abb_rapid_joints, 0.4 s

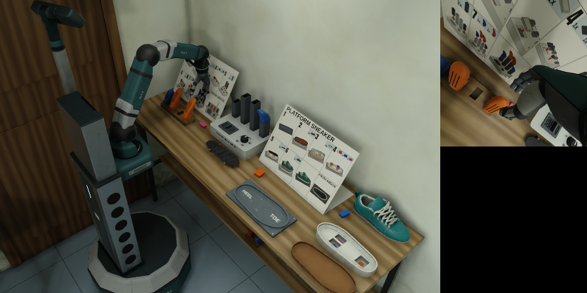R joints -13 29 88 62 13, 544 131 144, -60 0 -80, 80 0 -60, 51, tips 15 14 125, 21 80 126, 4 79 125. Torso joints 529. Base. Camera -478 -1397 1370, 46 60 -66, 78 -62 -2
MoveAbsJ [-12.6,29.4,88.2,62.5,12.7], vmax, fine, tool0;
g_MoveTo 50.8;
Set_thumb [15.0,13.7,124.7];
Set_index [20.8,79.5,125.6];
Set_middle [4.1,79.4,125.1];
Set_torso [528.5];
Set_base [0.0,0.0,0.0];

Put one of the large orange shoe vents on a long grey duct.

MoveAbsJ [-12.8,28.5,92.7,58.8,13.0], vmax, fine, tool0;
g_MoveTo 51.0;
Set_thumb [15.1,13.0,124.6];
Set_index [20.8,79.5,125.7];
Set_middle [4.1,79.8,125.0];
Set_base [0.1,0.0,0.0];
